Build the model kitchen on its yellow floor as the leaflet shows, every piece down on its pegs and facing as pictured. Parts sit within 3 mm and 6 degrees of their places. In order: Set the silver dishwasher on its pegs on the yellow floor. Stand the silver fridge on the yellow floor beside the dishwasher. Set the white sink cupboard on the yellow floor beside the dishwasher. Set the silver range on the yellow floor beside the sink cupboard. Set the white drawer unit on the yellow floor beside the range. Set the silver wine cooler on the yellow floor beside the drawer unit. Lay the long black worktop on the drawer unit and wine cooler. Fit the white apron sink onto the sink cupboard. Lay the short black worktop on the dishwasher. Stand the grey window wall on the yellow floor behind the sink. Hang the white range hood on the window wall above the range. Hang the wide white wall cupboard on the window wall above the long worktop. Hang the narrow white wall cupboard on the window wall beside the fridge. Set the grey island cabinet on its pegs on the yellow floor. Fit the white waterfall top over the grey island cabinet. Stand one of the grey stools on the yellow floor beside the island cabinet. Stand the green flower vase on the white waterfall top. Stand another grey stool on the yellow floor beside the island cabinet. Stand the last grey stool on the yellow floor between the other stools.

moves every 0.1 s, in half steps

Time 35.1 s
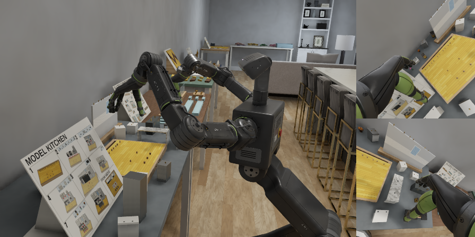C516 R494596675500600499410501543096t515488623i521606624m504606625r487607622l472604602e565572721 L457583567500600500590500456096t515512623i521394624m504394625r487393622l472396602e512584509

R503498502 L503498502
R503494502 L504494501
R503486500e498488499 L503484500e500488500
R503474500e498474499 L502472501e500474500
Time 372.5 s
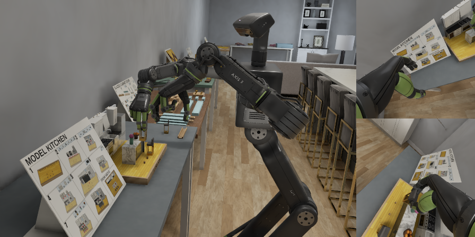C516 R469607590499600500484500401023t515526624i524564626m506565625r490543556l478542551e514555678 L498571507500600500600500501071t515497625i524410625m506410626r490460566l478461560e582564487

hold
hold
hold
hold
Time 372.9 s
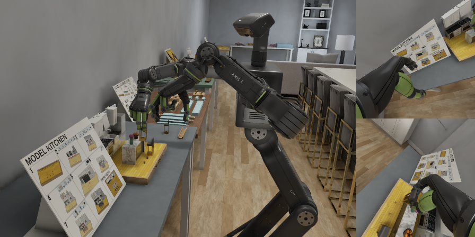C516 R469607591499600500483500401023t515526624i524564626m506565625r490543556l478542551e514555678 L498571507500600500600500501071t515497625i524410625m506410626r490460566l478461560e582564487

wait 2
R503498502
R504508501
R504522501e498526496
R506542499e496542492
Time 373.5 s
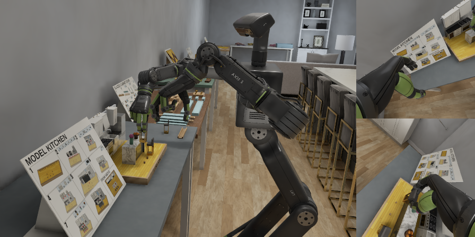C516 R470609590499600500484500401023t515526624i524564626m506565625r490543556l478542551e513558678 L498570507500600500600500501071t515497625i524410625m506410626r490460566l478461560e582564487

R506560499
R507570497
R506568499500500500500t500514497i500493498
R504554501e502548490
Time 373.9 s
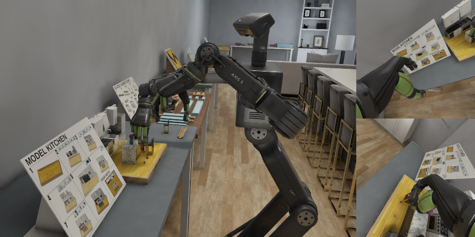C516 R470622590500600500483500401023t515526624i524564626m506565625r490543556l478542551e514567677 L498571507500600500600500501071t515497625i524410625m506410626r490460566l478461560e582564487

R503536500
R503518500
R503506502
R503500502
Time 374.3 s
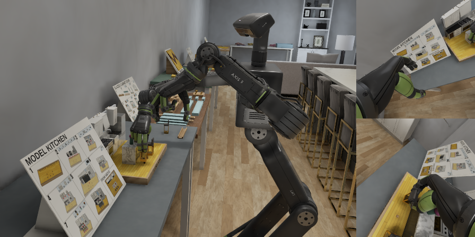C516 R471630589500600500484500401023t514526624i525564625m506565625r490543556l478542551e514573677 L498571507500600500600500501071t515497625i524410625m506410626r490460566l478461560e582564487

hold
hold
Rt502514496
hold
hold
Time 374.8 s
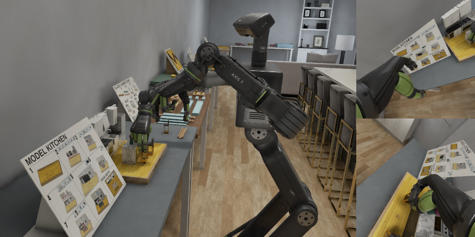C516 R470630589500600500483500401023t514526624i525564625m506565625r490543556l478542551e514573677 L498571507500600500600500501071t515497625i524410625m506410626r490460566l478461560e582564487

hold
hold
R503498502501502498500
R504498505502504497500
R504500505502504497500
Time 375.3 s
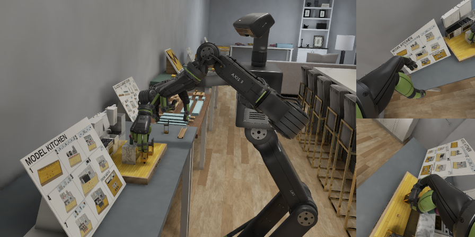C516 R471630590501600501482501402023t514526624i525564625m506565625r490543556l478542551e514572676 L498571507500600500600500501071t515497625i524410625m506410626r490460566l478461560e582564487

R504504505501504498500
R505506503
R503508502t503514497
R503510502
